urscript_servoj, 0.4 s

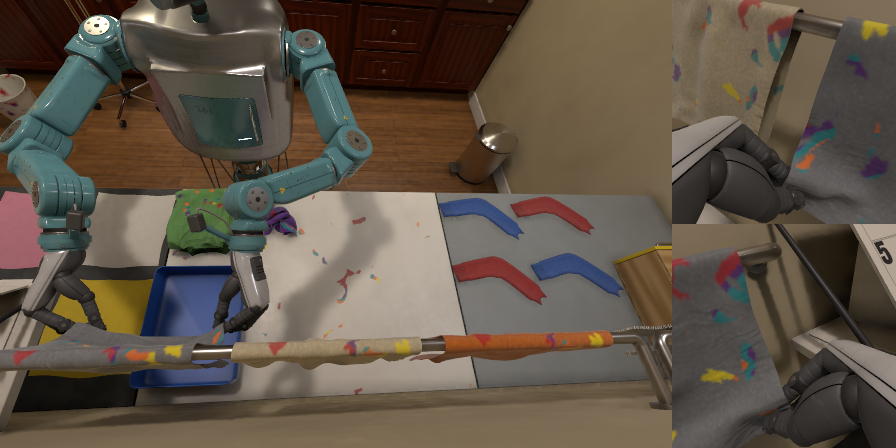R joints 87 21 -60 78 27 -69 116, 733 -99 358, 59 57 -57, 70 -72 0, 0, tips 16 39 125, 22 51 126, 4 43 123. L joints 88 23 -64 79 28 -68 119, 732 106 353, 60 -57 -57, -69 -73 0, 0, tips 16 -40 125, 21 -51 126, 4 -43 124. Torso joints 300. Base. Camera 809 250 905, -45 9 -89, 3 100 9
servoj([1.5138, 0.3731, -1.0519, 1.3683, 0.4791, -1.2029, 2.0233]) # right
rq_move(255) # right
set_thumb([0.016, 0.039, 0.125]) # right
set_index([0.022, 0.051, 0.126]) # right
set_middle([0.004, 0.043, 0.123]) # right
servoj([1.5374, 0.4080, -1.1197, 1.3872, 0.4972, -1.1849, 2.0820]) # left
rq_move(255) # left
set_thumb([0.016, -0.040, 0.125]) # left
set_index([0.021, -0.051, 0.126]) # left
set_middle([0.004, -0.043, 0.124]) # left
set_torso([0.300])
set_base([0.000, 0.000, 0.0000])

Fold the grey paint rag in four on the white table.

servoj([1.5114, 0.4089, -1.0348, 1.4843, 0.4852, -1.2858, 2.0473]) # right
set_thumb([0.020, 0.075, 0.105]) # right
set_index([0.018, 0.025, 0.112]) # right
set_middle([0.006, 0.035, 0.119]) # right
servoj([1.5402, 0.4476, -1.0993, 1.5019, 0.5128, -1.2607, 2.0953]) # left
set_thumb([0.020, -0.075, 0.106]) # left
set_index([0.019, -0.027, 0.114]) # left
set_middle([0.005, -0.035, 0.118]) # left
set_base([0.000, 0.000, -0.0001])
